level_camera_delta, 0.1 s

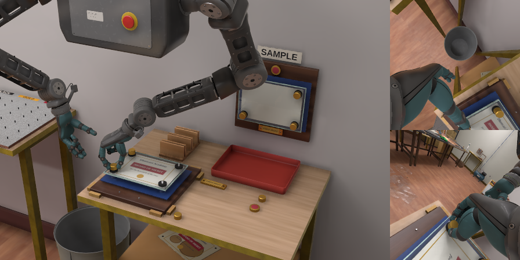R -258 947 1510, -1 100 -1, -100 -1 9, 16, tips 15 30 124, 23 61 125, 6 61 125, -10 43 55. L -361 931 1619, 78 50 -37, 45 -87 -21, 96, tips 15 12 123, 24 -106 124, 6 -106 125, -10 -41 66. Base. Camera 1025, 1 47 88, 100 -1 0

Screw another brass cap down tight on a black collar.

R500502499502518499485t501513497i499493498m500493497r500500500 L500500500t500500500i500500501m500500500r500500500 B500500500
